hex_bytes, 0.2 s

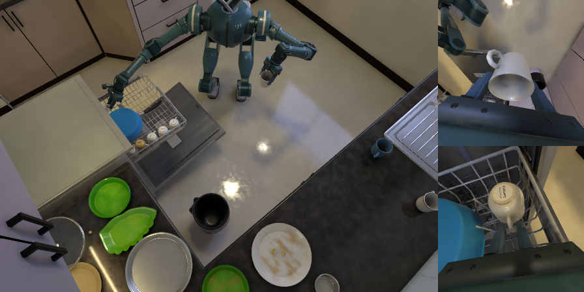R -710 1552 1034, -55 74 -38, -56 0 83, 23. L 278 1363 1100, -31 94 -16, 47 0 -88, 76. Base. Camera 2158, 0 90 43, 100 0 0

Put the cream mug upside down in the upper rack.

83E80B736800800800CB26F17C18388F67077A365B800800800
